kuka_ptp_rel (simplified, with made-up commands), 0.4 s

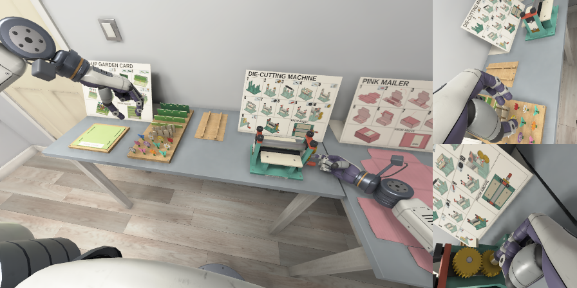R joints 19 58 -30 86 138 -34 26, 590 -288 67, 17 99 0, 89 -15 -42, 0, tips 21 44 80, 17 47 124, 6 44 75, -10 40 66, -23 39 60. L joints 106 86 -82 110 112 -77 -20, 446 366 272, 0 0 -100, -69 72 0, 31, tips 15 -24 125, 24 -70 126, 7 -69 125, -10 -40 66, -21 -39 59. Torso joints 630. Base. Camera 128 16 542, 67 16 -72, 23 -97 0

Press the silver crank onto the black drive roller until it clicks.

R: PTP_REL {A1 0.14, A2 0.23, A3 -0.96, A4 1.93, A5 -1.37, A6 2.35, A7 1.72}
L: PTP_REL {A1 -0.13, A2 0.29, A3 -0.09, A4 -0.30, A5 0.23, A6 0.06, A7 -0.61}
L: GRIP(31.1)
SET_base({forward 0.0, left -0.3, turn_left -0.07})
